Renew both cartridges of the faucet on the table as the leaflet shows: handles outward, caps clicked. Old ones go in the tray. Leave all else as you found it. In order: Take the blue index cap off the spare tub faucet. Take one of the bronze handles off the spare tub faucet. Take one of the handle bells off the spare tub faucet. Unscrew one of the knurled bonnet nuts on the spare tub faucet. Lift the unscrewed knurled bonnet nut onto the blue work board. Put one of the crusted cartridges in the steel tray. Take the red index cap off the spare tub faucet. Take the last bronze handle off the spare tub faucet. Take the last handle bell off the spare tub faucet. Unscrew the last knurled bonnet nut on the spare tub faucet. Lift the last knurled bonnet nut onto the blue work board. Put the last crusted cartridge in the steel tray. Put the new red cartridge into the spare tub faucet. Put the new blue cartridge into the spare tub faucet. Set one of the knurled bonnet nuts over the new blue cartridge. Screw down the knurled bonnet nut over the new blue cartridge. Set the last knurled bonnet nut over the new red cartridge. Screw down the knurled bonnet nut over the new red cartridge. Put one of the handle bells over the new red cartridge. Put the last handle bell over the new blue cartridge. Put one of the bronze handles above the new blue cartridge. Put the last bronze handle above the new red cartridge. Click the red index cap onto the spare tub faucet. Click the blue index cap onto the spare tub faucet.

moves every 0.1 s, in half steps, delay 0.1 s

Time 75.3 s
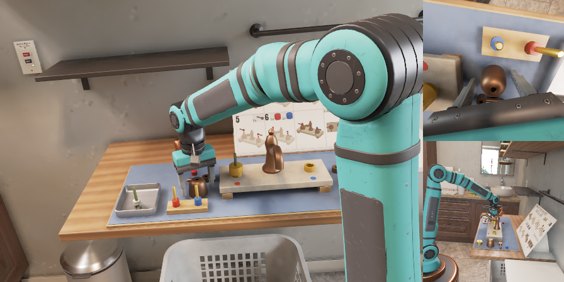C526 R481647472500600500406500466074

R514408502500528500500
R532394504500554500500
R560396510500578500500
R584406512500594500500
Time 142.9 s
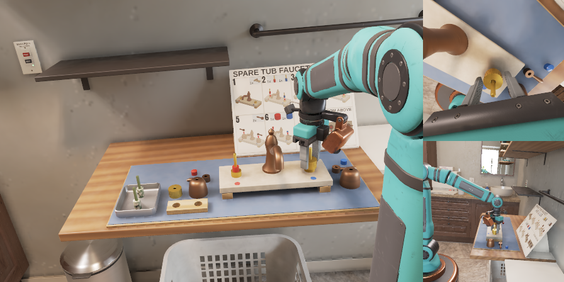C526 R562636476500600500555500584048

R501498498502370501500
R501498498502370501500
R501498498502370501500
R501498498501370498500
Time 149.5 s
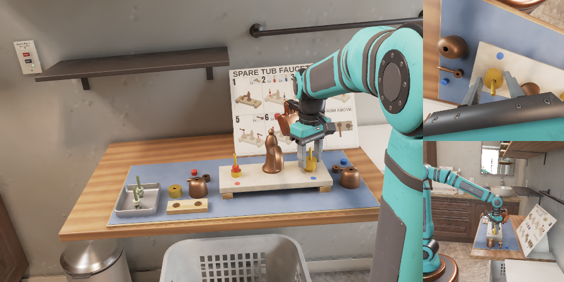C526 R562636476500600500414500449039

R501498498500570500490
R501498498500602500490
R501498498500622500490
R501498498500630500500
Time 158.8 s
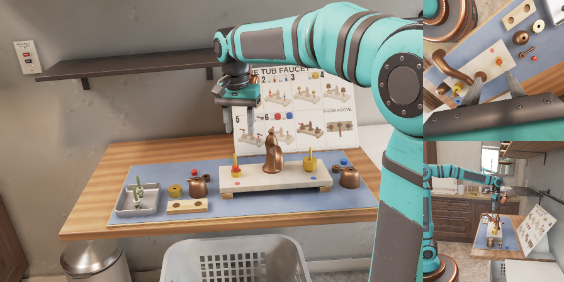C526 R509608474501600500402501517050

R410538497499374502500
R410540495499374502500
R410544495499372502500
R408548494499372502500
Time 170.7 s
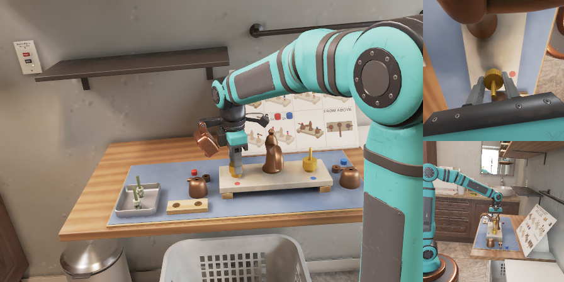C526 R509637477500600500500500400037

R502496499500638500500
R502496499500636500500
R502496499500636500500
R502496499500636500500
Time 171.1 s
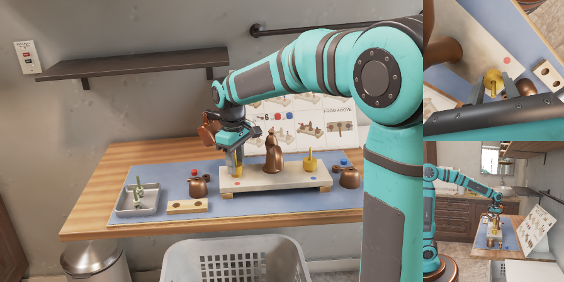C526 R509637477500600500426500433037

R502496499500636500500
R502496499500636500500
R502496499500636500500
R502496499500636500500
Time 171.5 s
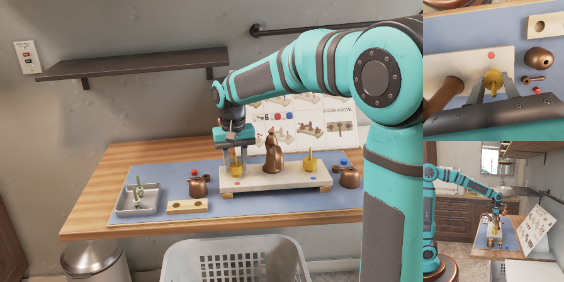C526 R509637477500600500400500510037

R502496499500628500500
R502496499500590500500
R502496499500546500500
hold
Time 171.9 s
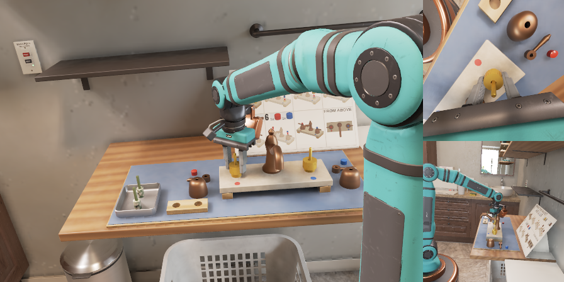C526 R509637477500600500423500564037

hold
hold
R502496499500470500511
R502496499500438500500
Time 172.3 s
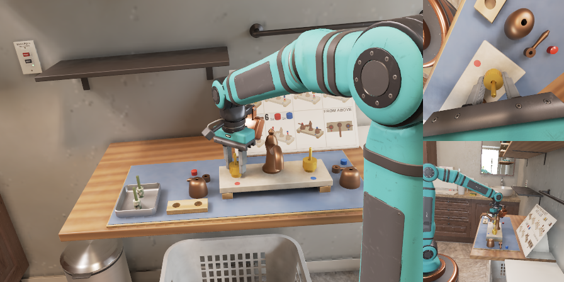C526 R509637477500600500422500562048

R501496498500402500500
R501498498500382500500
R501498498500370500500
R501498498500366500500
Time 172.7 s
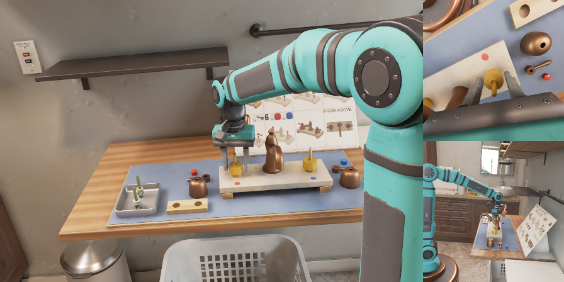C526 R509636477500600500400500501048

R501498498500364500500
R501498498500364500500
R502498499500364500500
R502498499500364500500
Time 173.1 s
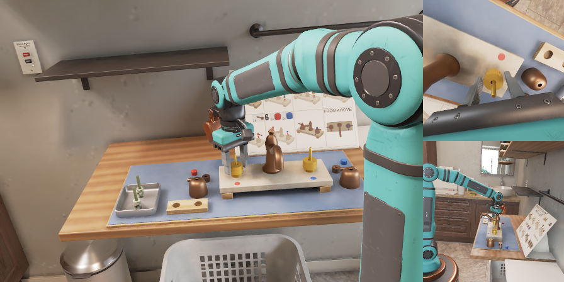C526 R509636477501600500432501427048

R502498499499364502500
R500496500499364502500
R500496500500364500500
R501498498500364500500
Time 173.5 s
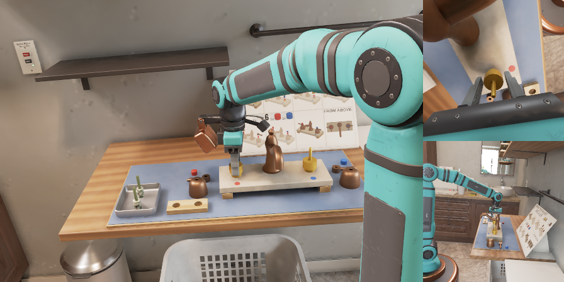C526 R509636477500600500508500400048

R501498498500364500500
R502498499498364499500
R502498499498364499500
R501498498500364500500
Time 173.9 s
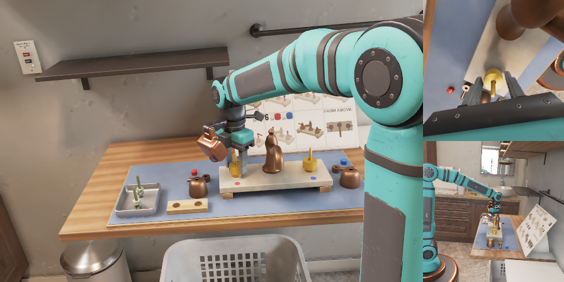C526 R509636477500600500580500439048

R501498498500364500500
R501496498500372500500
R501498498500410500500
R500498500500454500500
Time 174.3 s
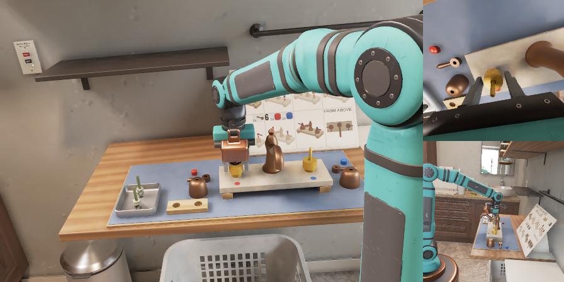C526 R509636477500600500599500511048

hold
hold
hold
R502498499500530500460
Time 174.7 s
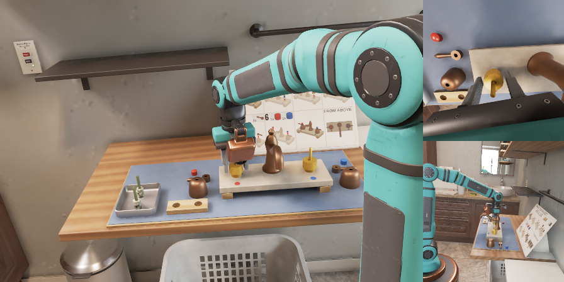C526 R509636477500600500599500517048

R502498499500560500460
R501498498500596500460
R501498498500618500490
R501498498500632500490
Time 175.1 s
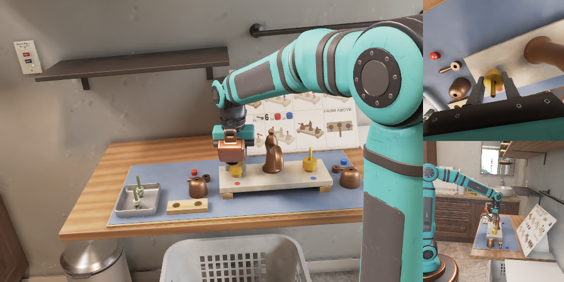C526 R509636477500600500595500469037

R501498498500636500490
R501498498500636500500
R501498498500636500500
R501498498500636500500
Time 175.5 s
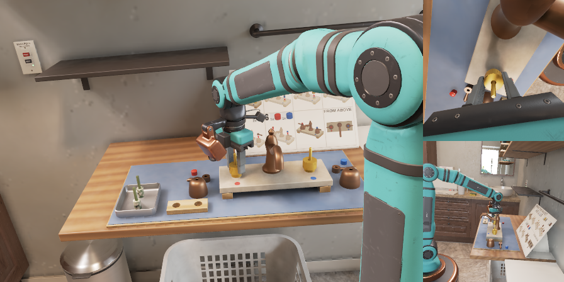C526 R509637477500600500541500409037

R501496498500636500500
R501496498500636500500
R501496498500636500500
R501496498500636500500
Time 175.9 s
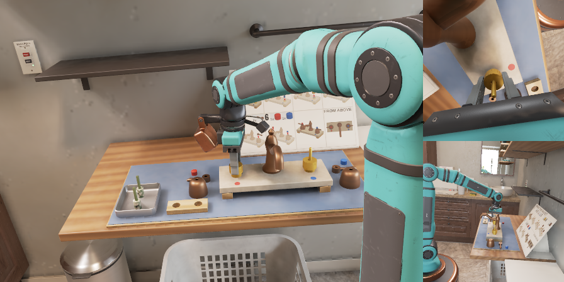C526 R509637477500600500460500408037

R501496498500636500500
R500496500500636500500
R500496500500638500500
R500496500500638500500
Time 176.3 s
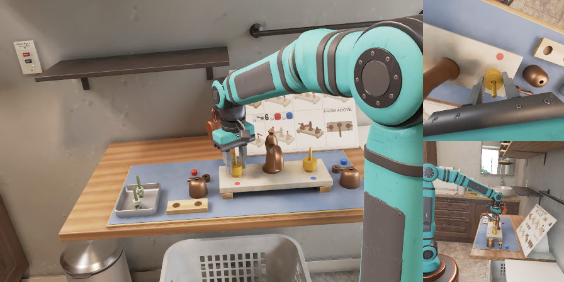C526 R509637477500600500405500468037

R502496501500636500500
R502496501500636500500
R502496501500628500500
R502496501500590500500
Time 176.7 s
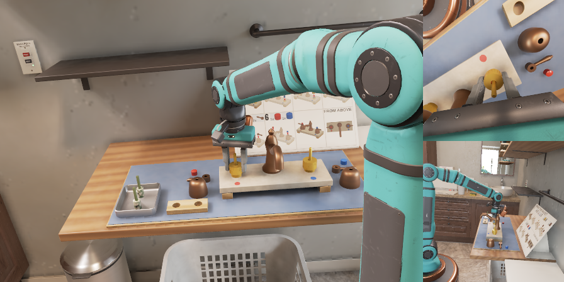C526 R509637477500600500413500548037

R502496499500546500500
hold
hold
hold
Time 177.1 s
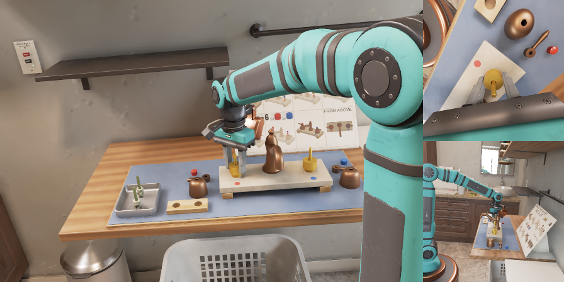C526 R509637477500600500424500565037

R502496499500470500511
R502496501500438500500
R502496501500402500500
R501498498500382500500
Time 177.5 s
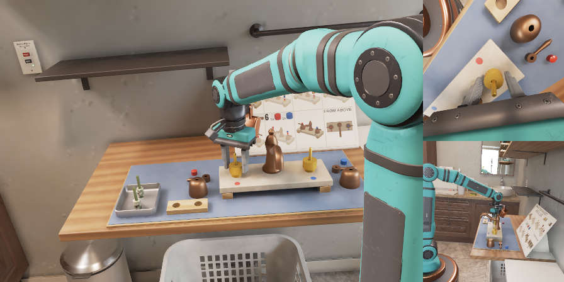C526 R509636477500600500408500540048

R501498498500368500500
R501498498500364500500
R502498499500364500500
R502498499500364500500
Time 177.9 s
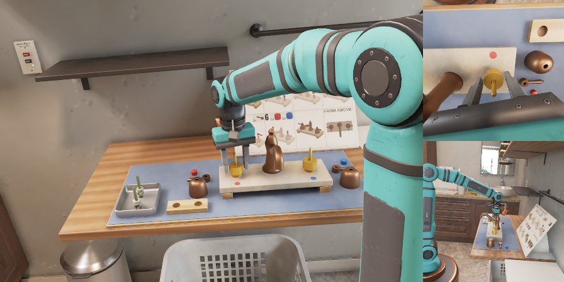C526 R509636477500600500408500460048

R501498498500364500500
R501498498500364500500
R501498498500364500500
R502498499499364502500
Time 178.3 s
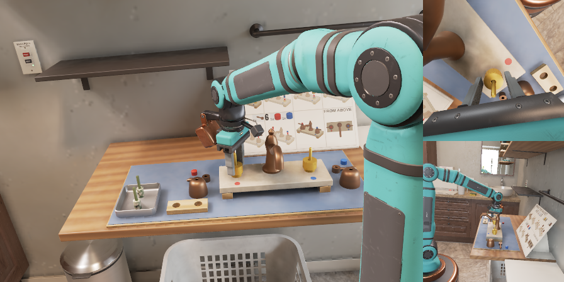C526 R509636477501600500468501405048

R502496499498364499500
R502498499498364499500
R501498498500364500500
R501498498500364500500
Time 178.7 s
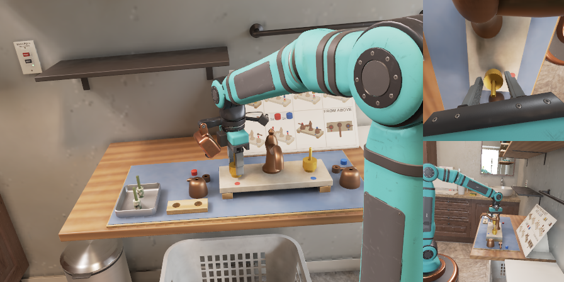C526 R509637477500600500548500413048

R501496498500364500500
R500496500498364499500
R500498500498364499500
R501498498500372500500
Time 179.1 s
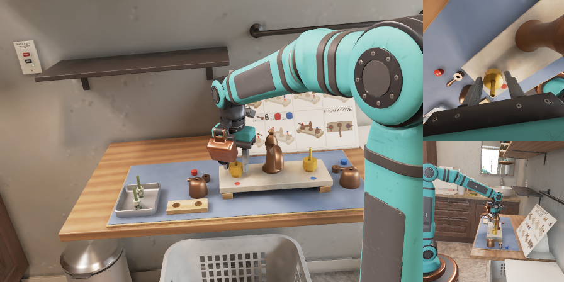C526 R509636477500600500597500477048

R501498498500410500500
hold
hold
hold
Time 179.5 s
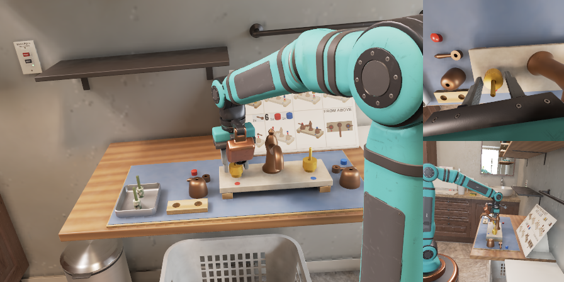C526 R509636477500600500599500517048

R502498499500500500500
hold
hold
R501498498500528500460
R501498498500560500460
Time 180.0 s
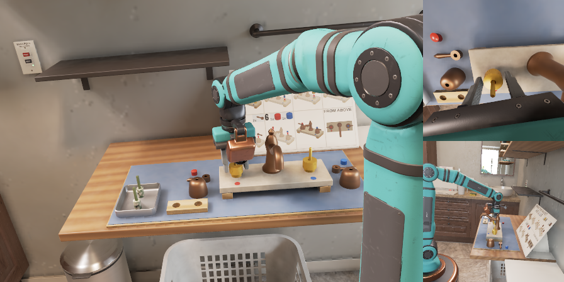C526 R509636477500600500599500513038

R501498498500598500462
R502498499500620500500
R502498499500632500500
R501498498502634501500
